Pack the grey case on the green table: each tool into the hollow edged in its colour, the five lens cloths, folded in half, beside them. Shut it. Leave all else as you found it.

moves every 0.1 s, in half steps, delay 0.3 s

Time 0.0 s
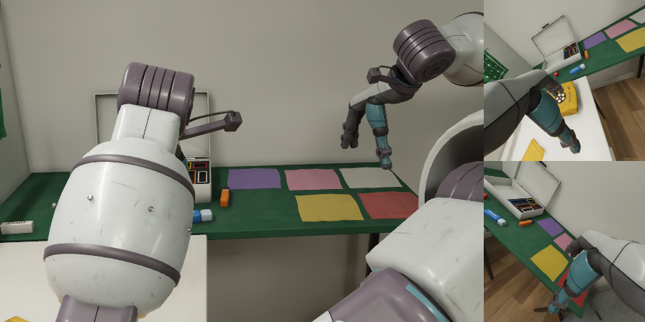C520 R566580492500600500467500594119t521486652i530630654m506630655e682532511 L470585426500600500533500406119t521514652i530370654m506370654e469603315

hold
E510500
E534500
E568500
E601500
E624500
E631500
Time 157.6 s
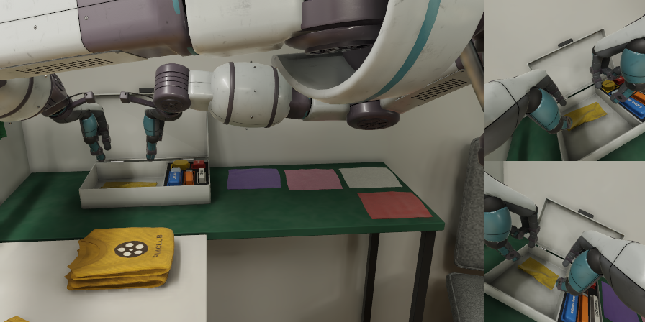C520 R443594541477596516485480597023t521528653i522588655m509554593e577558514 L412593541522596519499520402021t521471654i522413655m509446593e407514398

R588490511494502500500t500488500i500511500e583506520 L588488511496498499500t501512500i500489500e502458528
R590490511494502500500t500489500i500511500e585506520 L589492509494500498500t500512499i500489499e506462531
R592492512494502500500t500491500i500509500e588504516 L590490511494500498500t500510499i500490499e507466535
R592492512494502500500e588500514 L590490511t500507500
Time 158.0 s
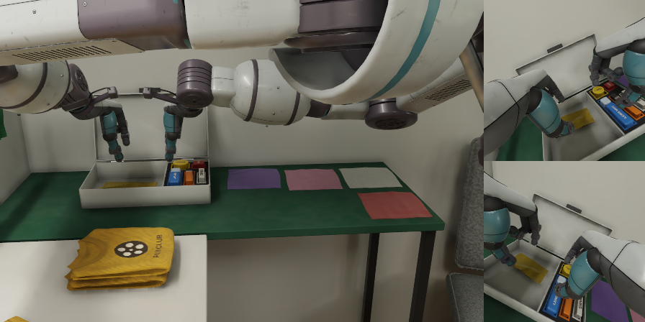C520 R457592543476596514486482597044t521514653i521602654m509554593e592559519 L426592543522596517500518402042t521485654i521399655m509446593e407506402

R591490513494500500500e588498511 L592490512496498499500
R589490512493500499500e586496510 L592490512494498498500
R591494513493502499500e587496505 L592494512494498498500
R591496516e590494502 L589496515496500499500
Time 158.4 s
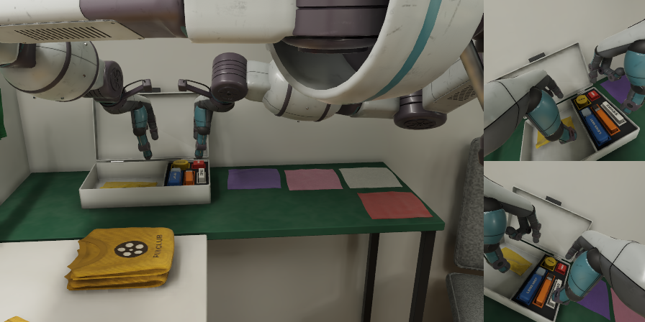C520 R476590545475596511487485598059t521504653i521612655m509554593e610559522 L445590545523596515500515401060t521497653i521388654m509446593e408500409

R591502516496502499500e591492498 L590502518496500499500
R590508518494502500500e590492495 L588508519494498498500
R589512522494504500500e590490492 L590510523
R589516525496504502500e588488488 L587514524496500499500
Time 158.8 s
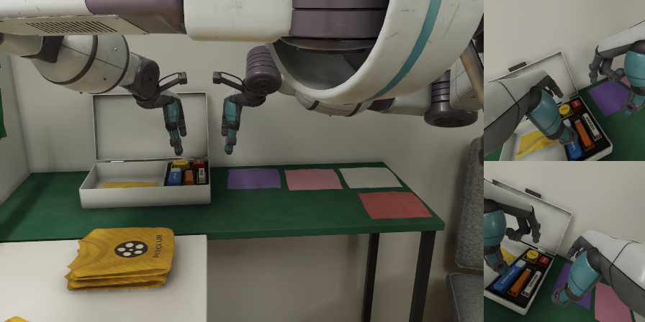C520 R495589548475597508488488599060t521503653i521613655m509554593e629558522 L464589548523597511501511401061t521497653i521387654m509446593e411500417

R586516525496504502500e588488485 L586518525
R586518525494504500500e586486481 L586518528497500497500
R586520525e585482480 L586522525
R587518526496502502500e586478478 L585516527497498497500
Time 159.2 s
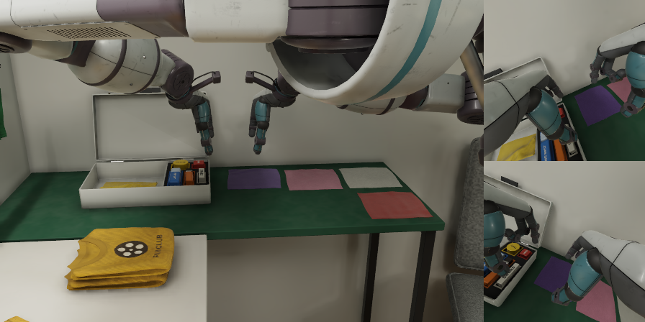C520 R515592553474596505490492599060t521503653i521613655m509554593e647556520 L484591554524597508502508400061t521497653i521387654m509446593e417504429

R589520525496504502500e585478477 L586520525
R589520525496504502500e582476474 L587520526496500499500
R586518525496504502500e577472473 L586518528
R585522527e574468471 L585522527498500499500
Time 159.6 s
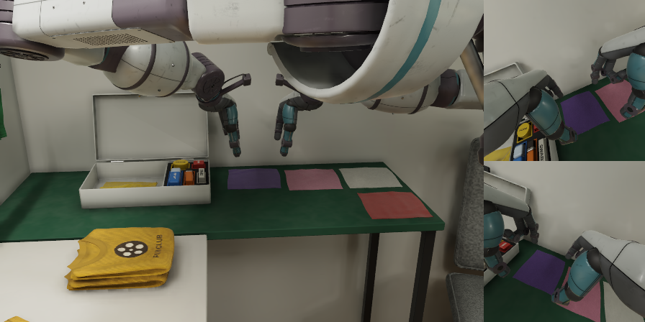C520 R533597558474596503493495600060t521503653i521613655m509554593e665552516 L502596559526596506503505400061t521497653i521387654m509446593e424510440

R583532523497504500500e568472471 L583532523497498497500
R579538522497504500500 L577538523
R567552517496502502500 L565554518498500499500
R552560515 L552562515
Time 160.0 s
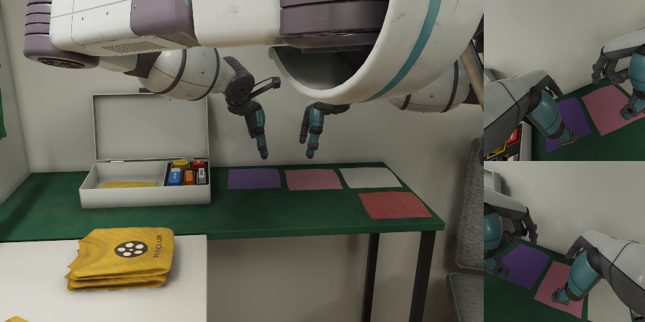C520 R551601564473596502495497600060t521503653i521613655m509554593e680546510 L520600564527596503504503400061t521497653i521387654m509446593e434515452

R536562510 L536562510500500500500
R523556506 L525556505e530534514
R515540504500502500500 L516542503500500500500e521522510
R512530502 L512532502
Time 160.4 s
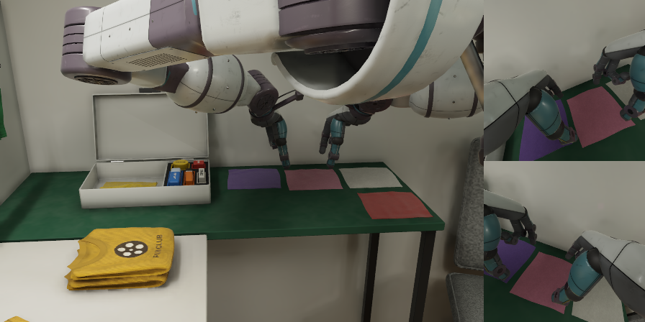C520 R562613566472596500496499600060t521503653i521613655m509554593e688545504 L531613567528596502503501400061t521497653i521387654m509446593e443525458

R507522501 L506524500
R503514500 L500512500
R500508500 L499508502
R498510499 L498512499
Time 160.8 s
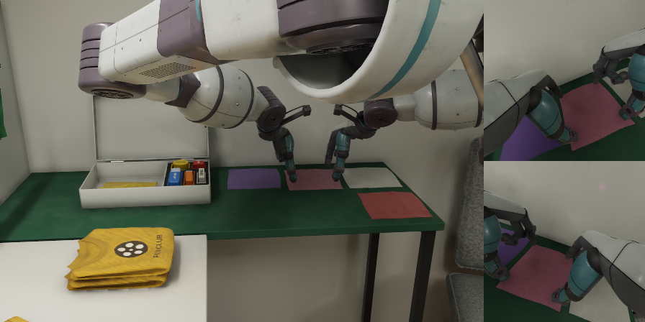C520 R565620567472596500497499600060t521503653i521613655m509554593e689547503 L534620568528596502503501400061t521497653i521387654m509446593e447529460

R500510500 L500510500
R500508500 L500508500
R500504500
L500504500t500499500
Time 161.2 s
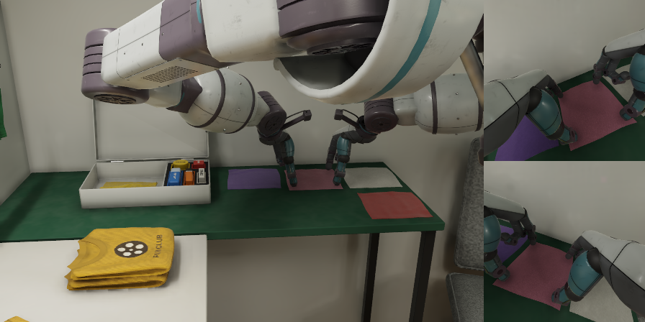C520 R565622567472596500497499600060t521503653i521613655m509554593e689548502 L534622568528596502503501400061t521497653i521387654m509446593e447531460

hold
hold
R499504502 Lt500499500
R499506502
Rt501500500
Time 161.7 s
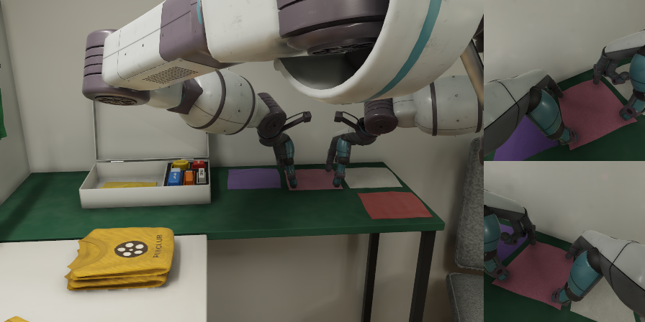C520 R565622567472596500497499600060t521503653i521613655m509554593e688548502 L534622568528596501503500400061t521497653i521387654m509446593e447531460

hold
Lt500499500
hold
Rt501503500i500498500 Lt500498500i500503500
Rt500506500i500494500 Lt500495500i500507500
Rt500510500i500491500 Lt500491500i500510500
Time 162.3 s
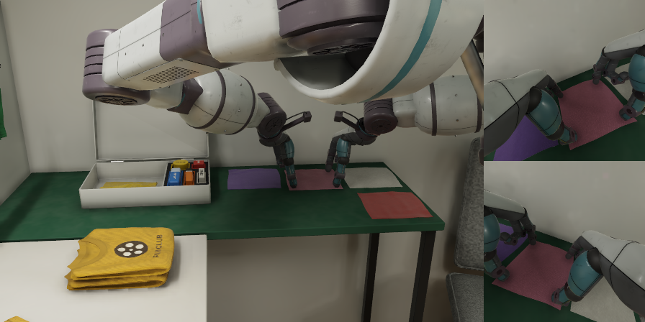C520 R565623567472596499496500600060t521503653i521613655m509554593e688548503 L534622568528596501503500400061t521497653i521387654m509446593e447531460

Rt500513500i500489500 Lt500488500i500511500
Rt500513500i500494500 Lt500487500i500506500
Rt500506500i500495500 Lt500489500i500505500
Rt500505500i500496500 Lt500496500i500504500m500500499
Rt500505500 Lt500494500i501508500m500500496
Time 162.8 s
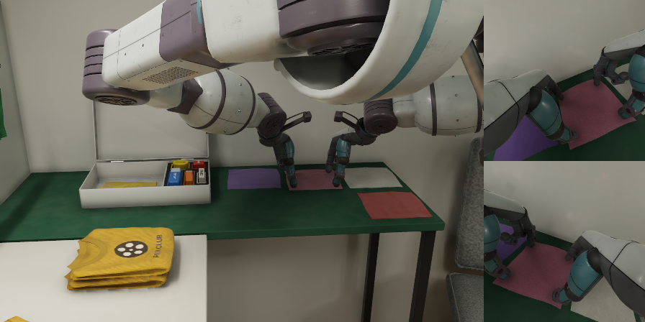C520 R565623567472596499496500600050t521509653i521603654m509554593e688548502 L534622568528596501503500400049t522491653i521398654m509446593e447531460

Rt500506500 Lt500492500i501509500
Lt500490500i501508500m500500496
Rt500506500 Lt500489499i500507499m500500496
Rt500506500 Lt499496500i499493500m500500504
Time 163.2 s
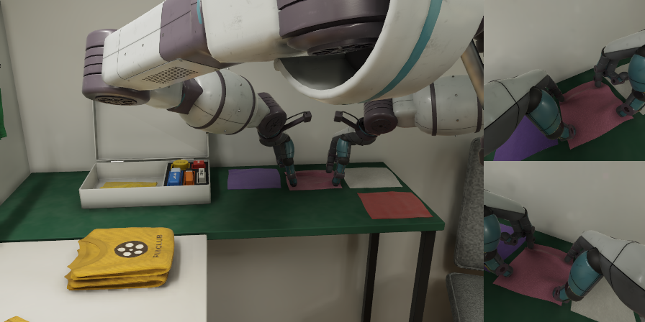C520 R565622567472596499497500600046t522511653i521600655m509554593e688548502 L534622568528596501503500400041t522487653i522406654m509445590e447531460

hold
Rt500502500
Rt500506500i501495500m500500499
R499502502500500500500t500510500i501492500m500499496 L499502502500500500500t498499500
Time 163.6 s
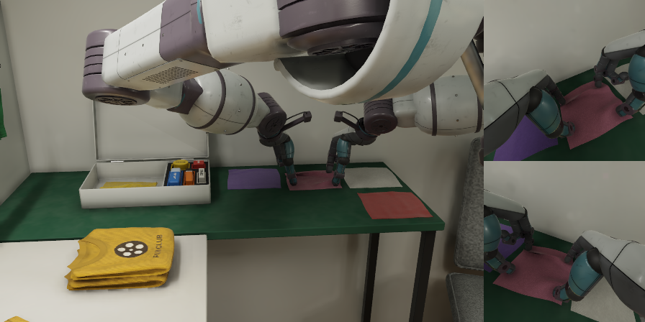C520 R565622567472596499497500600045t522512653i521599655m509554593e688548502 L534622568528596501503500400036t522482653i522405654m509446591e447531460

Rt500511500i501492500
Rt500510499i500492499m500500496
Rt500509499i500493499m500500496
Rt500508499i500494499m500500496 Lt498499500
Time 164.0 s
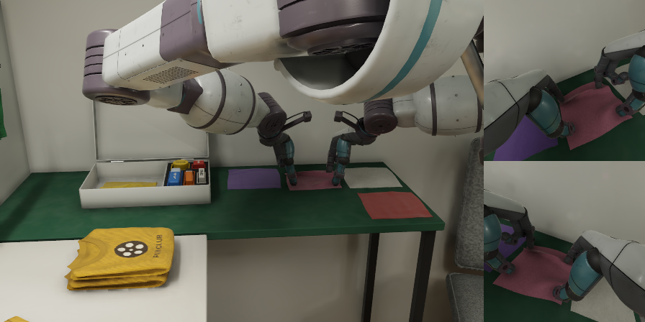C520 R564622567472596499497500600035t522518653i522593655m509553590e688548503 L534622568528596501503500400038t522482653i521402654m509446593e447530460

Rm500500496
Rt500505500i501497500m500500496
Rt500502500i500499500m500500496
R502504501503500500500t500501501i500500501m500501498 L499504502503500500500
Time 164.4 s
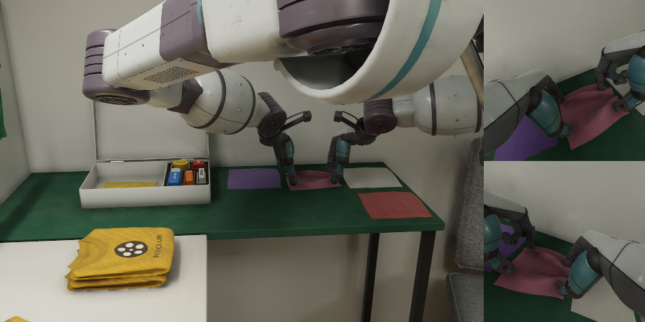C520 R564623567472596499497500600023t522526652i523585654m509554585e688548503 L534622568528596501504500400038t522482653i521402654m509446593e447530460

Rm500501500 L497506500
Rt499500501m500501503 L498508499502500501500
R502506501t499500500m500500504 L499508502502500501500
Rt499500500i500499500m500500505
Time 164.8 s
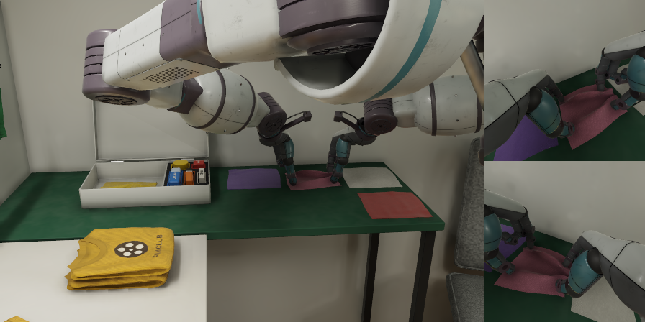C520 R565622567472596500496499600022t523528653i523585654m509554581e688548502 L534622568528596502504501400038t522483653i521402654m509446593e447531460

Rm500500504 Lt497499499
Rt499499500i500501500 Lt497502499i500497500
Rt498491501i499510501m500500503 Lt497507499i500493500
Rt498480501i498523501m500500503 Lt496511500i500491500
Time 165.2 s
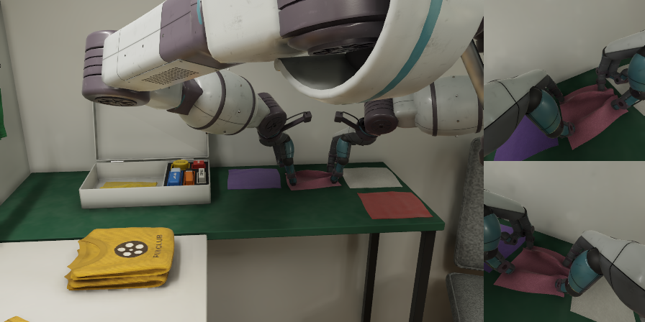C520 R565622567472596500497499600021t523528653i523584654m509554587e688548502 L534622568528596502504501400038t522482653i521402654m509446593e447531460

Rt498475500i499526500 Lt496517500i500489500
Rt498475500i499519499m500500503 L500506497t496520499i500491500
Rt498478498i500509499 Lt497520499
Rt498482498i500502500 Lt497516498
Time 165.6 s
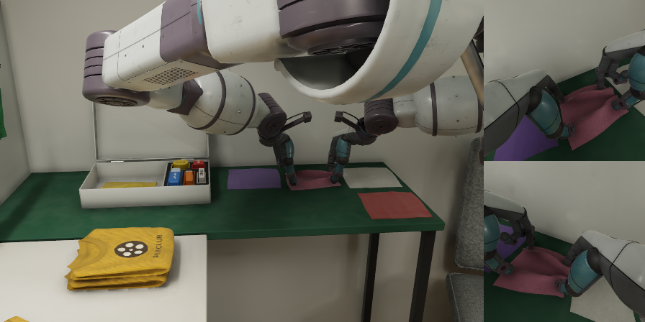C520 R565622568472596500497499600035t523522654i521600656m509554590e688548502 L534622569528596502504501400045t522485653i521394654m509446593e447531460

Rt498486498 Lt499511499
Lt499506499
Rt499502501 Lt500504500i500501500
Rt500512502i500496501m500500498 Lt501493501i500505500m500500499
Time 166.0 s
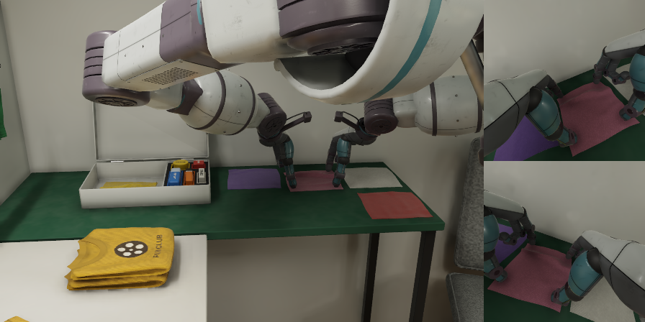C520 R565623567472596500497499600065t522498653i521614655m509554592e688548502 L534622568527596502504501400067t520503652i521387654m509446593e447531460

Rt501516502i501492501m500499496 Lt501487502i500509501m500500496
Lt502486502i501508501
Rm500500496 Lm500500496
Rt500508501m500500496 Lt501493501i500501500m500500496
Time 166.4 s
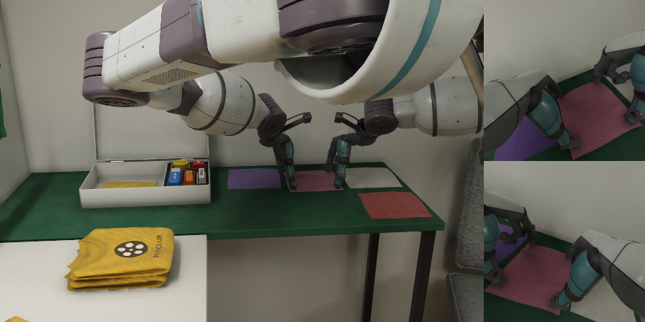C520 R565623567472596500496499600066t521497653i521612655m509554591e689548502 L534622568527596502504501400068t520505653i521390654m509445592e447531459

Rt500507500m500500496 Lt500495500i499499499m500500496
Rt500505500i500501499m500500496 Lt500496500i499498500m500500496
Rm500500496 Li500498500m500500499
R500504503m500501497 L500504503m500500502
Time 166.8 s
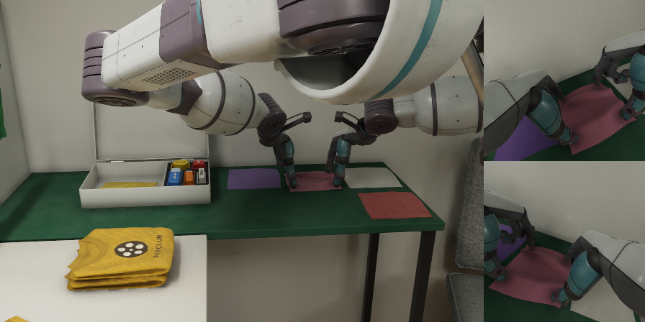C520 R565622567472596500496499600055t522504654i522606656m509554585e689548502 L534622568527596502504501400059t521499654i522396655m509445586e447531460

R500500503m500501499 L500500503m500500504
R500496503m500501502 L500496503m500500504
R500492503t499500500i499504500m500500511 L500492503t500497500i500494500m499500506
R499490502t499495500i499506500m500499510 L500490500t500501500i500493500
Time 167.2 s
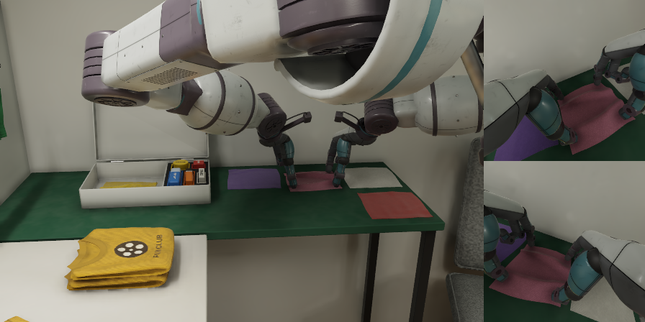C520 R565622567472596500496499600055t522506654i522607655m509555581e689548502 L534622568527596502504501400058t522499653i522394655m509445586e447531460

Rm500500507
Rm500500503
hold
hold
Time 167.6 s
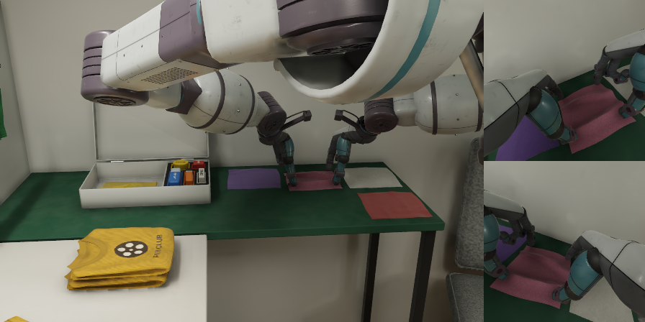C520 R565621567472596501497498600059t521504654i521612655m509554592e689548502 L533620568527596503504502400060t521497654i522388655m508446592e446531459

hold
R500500500t500499500i500501500 L500498500i500499500
R500498500497498500500t500502500i500498500 L501498498497498500500t500497500i500502500
R500496500494496500500t500506500i500494500 L501496498494498500500t500493500i500506500
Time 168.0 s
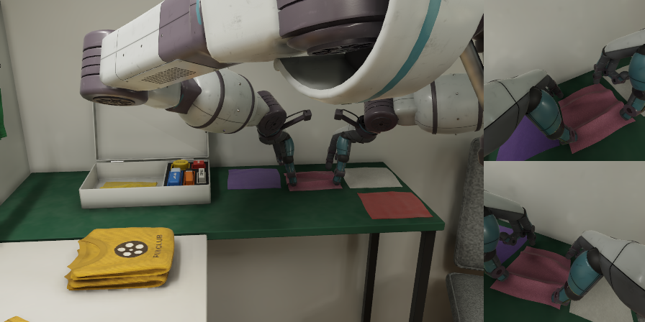C520 R565621567472596501497498600061t521503654i521613655m509554593e689548502 L534620568527596503504502400061t521497654i522387655m508445592e446531459

R499494502493496499500t500510500i500490500 L501496498493496499500t500490500i500509500
R499494502491496498500t500510500i500490500 L500496497490496499500t500490500i500510500
R499494502490496499500t500509500i500490500 L501496496490496499500t500490500i500510500
R499494502t500509500i500490500 L500496497493496499500t500491500i500510500
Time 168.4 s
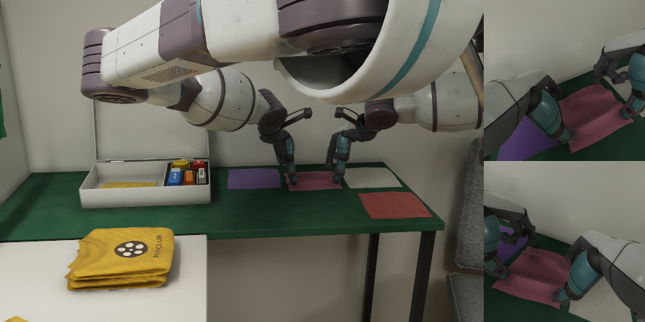C520 R564620567473596496494502600050t521509654i521605655m509554593e689547503 L534619568528596500506498400050t522490654i522394655m508445592e447529460

R499498502496498499500t500509500i500490500 L500498500t500491500i500510500
Rt500509500i501490500 L500498500t500491500i501511500
Rt500509500 L500498500t500491500i500506500
R500500500t500500499i500497500 Lt500497500i500506500
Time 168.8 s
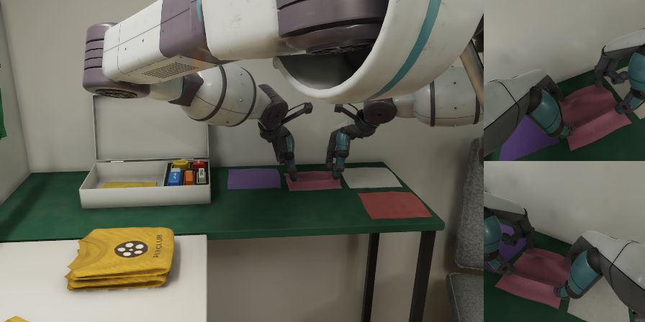C520 R564619567473596492493506600035t521519654i521595655m509554593e688545504 L534619567528596496508494401034t522480654i522405655m508446592e447528461

Rt501502499i501493499m500500498 Lt500498499i500506499
Rt500501500i500497500m499500500 Li500503500
Rt500504500 Lt500497500i500501500
Rt500504500i500501500m500500501 Lt500498500i500503500
